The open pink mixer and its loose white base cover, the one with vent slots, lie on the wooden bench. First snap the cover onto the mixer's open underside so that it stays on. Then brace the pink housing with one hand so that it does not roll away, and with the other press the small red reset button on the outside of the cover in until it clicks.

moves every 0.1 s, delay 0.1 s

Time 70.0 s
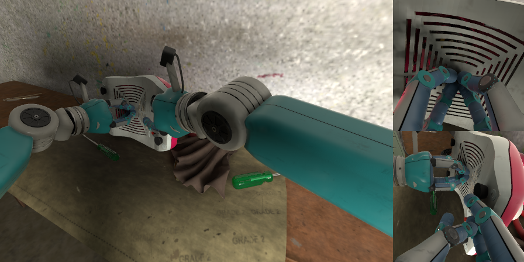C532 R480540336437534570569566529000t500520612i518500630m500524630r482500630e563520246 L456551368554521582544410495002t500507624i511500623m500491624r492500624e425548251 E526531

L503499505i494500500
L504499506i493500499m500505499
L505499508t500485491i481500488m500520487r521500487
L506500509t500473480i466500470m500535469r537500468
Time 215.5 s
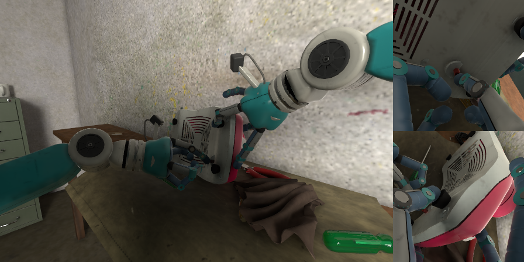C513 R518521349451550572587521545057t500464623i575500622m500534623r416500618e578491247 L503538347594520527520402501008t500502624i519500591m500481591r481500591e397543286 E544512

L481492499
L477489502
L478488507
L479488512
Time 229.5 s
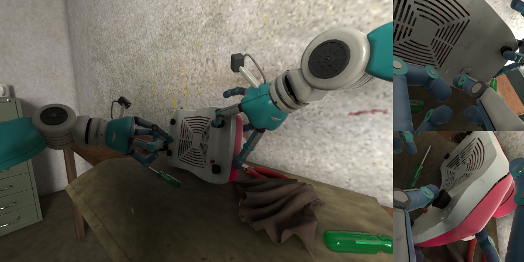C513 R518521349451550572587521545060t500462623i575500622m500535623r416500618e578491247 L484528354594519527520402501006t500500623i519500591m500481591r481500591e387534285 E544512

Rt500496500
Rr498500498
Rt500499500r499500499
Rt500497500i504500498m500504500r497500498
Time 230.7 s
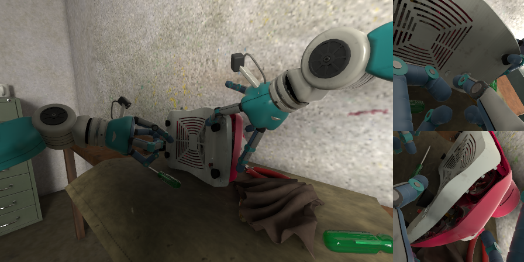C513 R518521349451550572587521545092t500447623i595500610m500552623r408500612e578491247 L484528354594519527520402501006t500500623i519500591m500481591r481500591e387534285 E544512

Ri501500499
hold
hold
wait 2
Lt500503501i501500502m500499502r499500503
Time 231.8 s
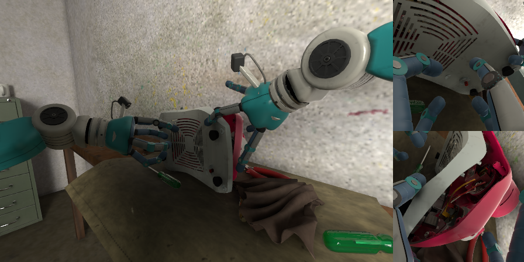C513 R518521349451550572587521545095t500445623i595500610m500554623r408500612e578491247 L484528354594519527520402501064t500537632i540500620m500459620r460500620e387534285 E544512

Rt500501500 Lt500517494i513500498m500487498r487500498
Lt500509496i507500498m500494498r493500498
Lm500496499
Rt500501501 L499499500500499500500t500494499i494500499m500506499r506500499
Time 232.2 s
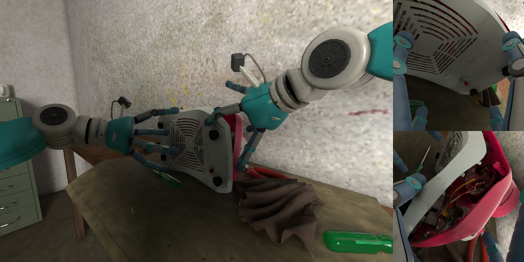C513 R518521349451550572587521545095t500446623i595500610m500554623r408500612e578491247 L484528354594519527520402501126t500571624i571500623m500429623r429500623e387534285 E544512

L497499501501498499500t500486500i488500500m500512500r512500500
L495498503501497499500m500512500r512500500
L494497505502495499500t500491500i489500500m500511500r511500500
L493496505503494498500t500495500i489500500m500511500r511500500
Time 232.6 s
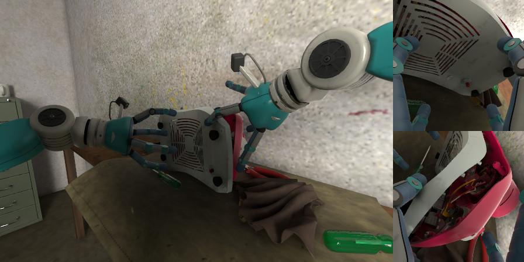C513 R518521349451550572587521545094t500446624i595500610m500554623r408500612e578491247 L483528355594518530519402501108t500560624i562500623m500439623r439500623e387534284 E544512

L492496505503494498500t500496500i489500500m500512500r512500500
L492497506503495498500t500495500i489500500m500511500r511500500
Rt500500499 L493497506503495498500t500494500i489500500m500511500r512500500
L493497506503494498500t500493500i488500500m500512500r512500500
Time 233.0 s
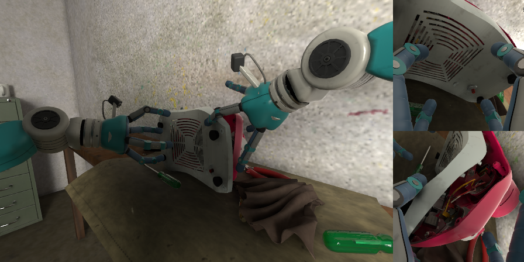C513 R518521349451550572587521545094t500446624i595500610m500554623r408500612e578491247 L480527358591514538516401498090t500554624i550500623m500451623r451500623e387535281 E544512

L493496506503494498500t500492500i488500500m500512500r512500500
L493496506503494498500t500492500i488500500m500512500r512500500
L493497505502495498500t500492500i488500500m500512500r512500500
L492497505503495498500t500489500i487500500m500513500r513500500
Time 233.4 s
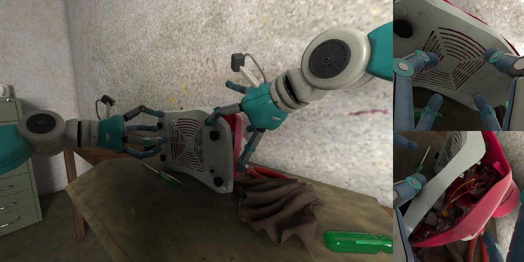C513 R518521349451550572587521545095t500446623i595500610m500554623r408500612e578491247 L476526361588510547514401495068t500545624i537500624m500464623r464500623e388537278 E544512

L492497506503494498500t500488500i494500500m500506500r506500500
L493496506503494498500t500487500i494500500m500506500r506500500
L493496505503495498500t500487500
L493496505503495498500t500492497i485500495m500514495r514500495
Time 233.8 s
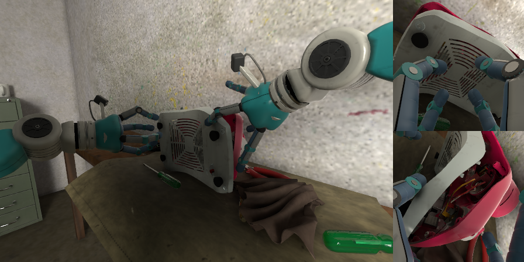C513 R518521349451550572587521545095t500446623i595500610m500554623r408500612e578491247 L473525364584505554511401491045t500532624i527500624m500474624r474500623e389539275 E544512

L493497506502494498500t500497500i498500500m500502500r501500500
L493497507502494498500t500498500m500499500r499500500
L494497508502496499500t500499501
L496498510502497499500
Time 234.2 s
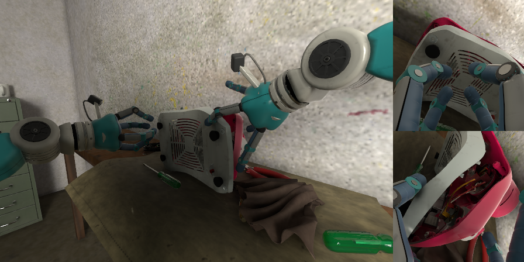C513 R518521349451550572587521545095t500446623i595500610m500554623r408500612e578491247 L469524367579500562509401488032t500524623i521500623m500479623r479500623e391541273 E544512

L497499512i501500500
L498500513
L498500513
L498499512
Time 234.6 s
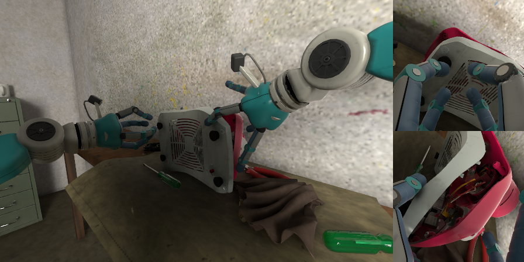C513 R518521349451550572587521545095t500446623i595500610m500554623r408500612e578491247 L468524372577498563509401487033t500523623i523500623m500477623r477500623e392541276 E544512

L499499510
L499500508
L499500505
L499499503
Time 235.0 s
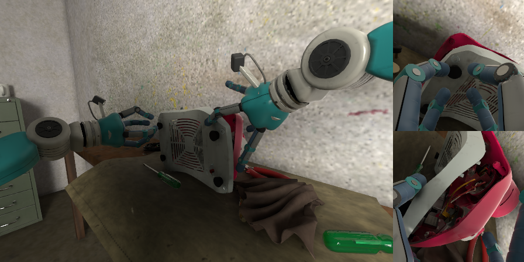C513 R518521349451550572587521545095t500446623i595500610m500554623r408500612e578491247 L468524377577498563508401487033t500523623i523500623m500477623r477500623e393542280 E544512

hold
hold
hold
L503499502
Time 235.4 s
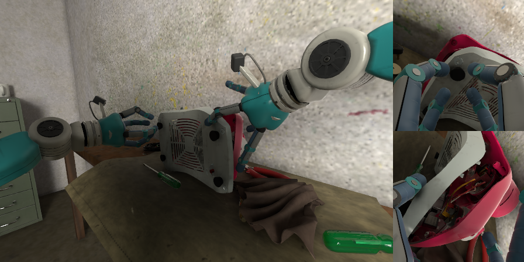C513 R518521349451550572587521545095t500446623i595500610m500554623r408500612e578491247 L468524378577498563509401487033t500523623i523500623m500477623r477500623e393542280 E544512

L506499504t500499500i499500500m500501500
L507499505
L507499505m500501500
R500499499 L506499505t500496498i493500497m500506498r506500498
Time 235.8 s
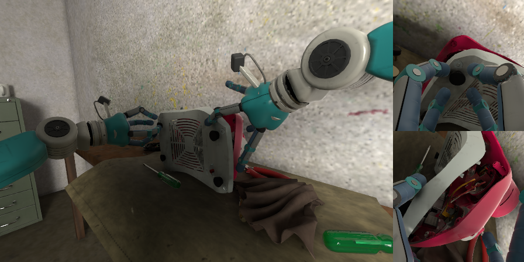C513 R518521349451550572587521545095t500446623i595500610m500554623r408500612e578491247 L470524380577498563509401487032t500522623i522500623m500477623r477500623e394542282 E544512

L505499504t500498500i498500500m500502500r502500500
L504499503t500495499i493500498m500506498r506500498
L503499502t500491496i487500494m500513494r513500494
L502499501t500501501i502500501m500499501r499500501
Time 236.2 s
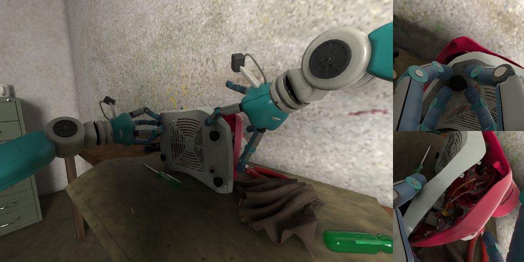C513 R518521349451550572587521545095t500446623i595500610m500554623r408500612e579491247 L472524382577498563509401487024t500519622i518500622m500482622r481500622e396542285 E544512

Lm500496502
Lt500506503i508500503m500494503r495500503
Lt500498501i499500502m500501502r501500502
Lt500495500i496500500m500504500r504500500
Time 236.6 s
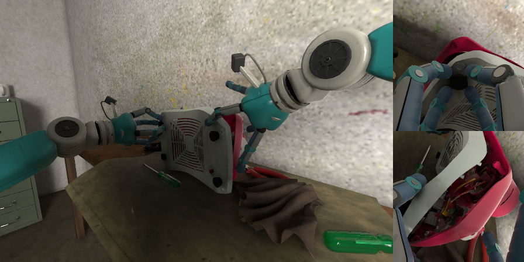C513 R518521349451550572587521545095t500446623i595500610m500554623r408500612e579491247 L473524382577498563509401487027t500520623i520500623m500480623r480500623e396542286 E544512

Lt500494500i494500500m500506500r506500500
Lt500494499i493500499m500507499r507500499
Lt500496500i499500500
Lt500493496i490500495m500510495r510500495
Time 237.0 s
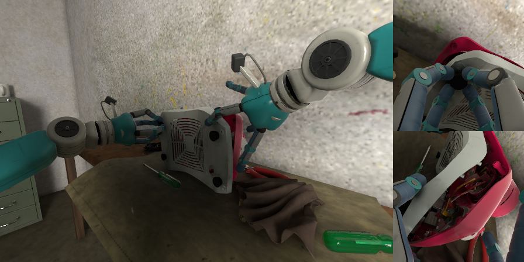C513 R518521349451550572587521545095t500446623i595500610m500554623r408500612e579491247 L473524382577498563509401487017t500515624i515500624m500484624r484500624e396542286 E544512

Lt500482489i475500484m500526483r526500483
Rt500500501 Lt500475482i467500474m500534473r534500473
Lt500477484i468500476m500533474r532500475
hold
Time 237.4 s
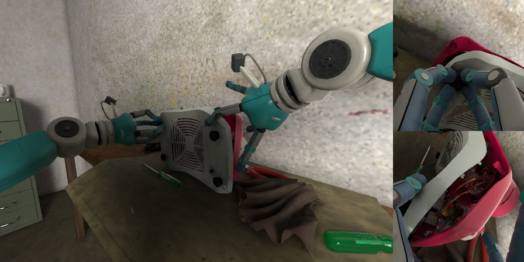C513 R518521349451550572587521545095t500446624i595500610m500554623r408500612e579491247 L473524382577498563509401487013t500513622i513500622m500486623r486500623e396542286 E544512

Li470500477m500532475
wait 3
R501497497t500492499m500509500
R502495494
R502494492
R502493491t500497500 L499498500t500475482i466500472m500535470r535500471
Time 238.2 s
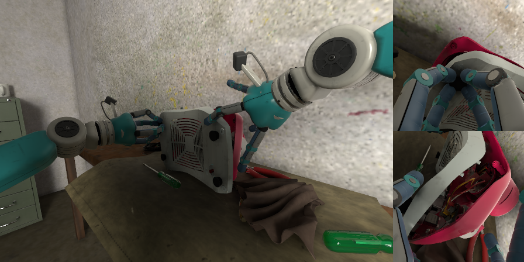C513 R516520346453550573588521542108t500439623i595500610m500561623r408500612e575490243 L470524381579498561508401487013t500513622i513500622m500486623r486500623e391542287 E544512

R502494492 L499496501499501501500t500473479i464500467m500538465r538500465
R502495494 L499494502498502502500t500471476i461500463m500540460r540500461
R501496496 L500494504497502503500
R500497497 L502494506496503503500m500540461
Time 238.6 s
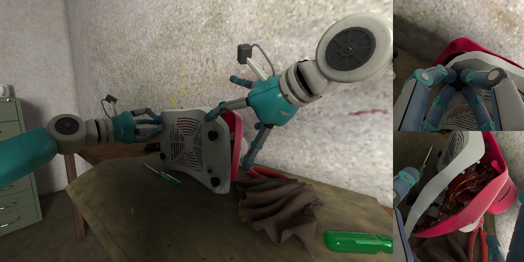C513 R520518345451550572587521545112t500437623i595500610m500562623r408500612e584489245 L473523382578500562510401488013t500512622i513500622m500486622r487500622e395541287 E544512

L503495507496504503500
L504495507496504503500
L505496508495503503500
L505497508495503503500
